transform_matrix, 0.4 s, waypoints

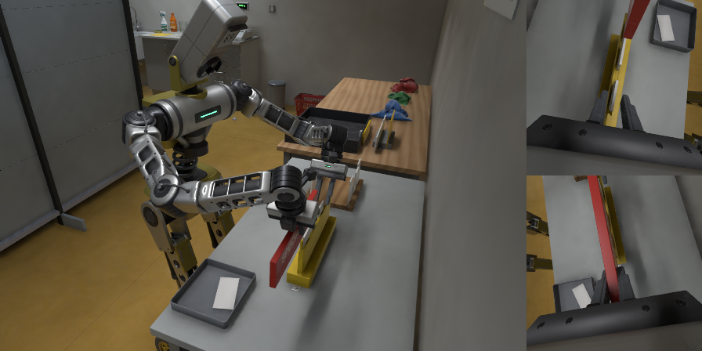R 556 -160 230, -11 47 -87, 97 23 0, 14. L 497 90 167, 11 -49 -86, -98 -22 0, 24. Base. Camera 922 -807 777, -52 71 -47, 81 59 1
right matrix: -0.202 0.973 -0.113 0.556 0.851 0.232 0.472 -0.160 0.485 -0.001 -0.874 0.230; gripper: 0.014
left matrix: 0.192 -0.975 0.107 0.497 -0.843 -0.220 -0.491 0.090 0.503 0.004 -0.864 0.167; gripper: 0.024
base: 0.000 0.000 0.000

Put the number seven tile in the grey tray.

right matrix: -0.203 0.973 -0.113 0.556 0.850 0.232 0.473 -0.159 0.486 0.000 -0.874 0.230; gripper: 0.000
left matrix: 0.191 -0.975 0.112 0.500 -0.843 -0.222 -0.491 0.078 0.503 -0.001 -0.864 0.145
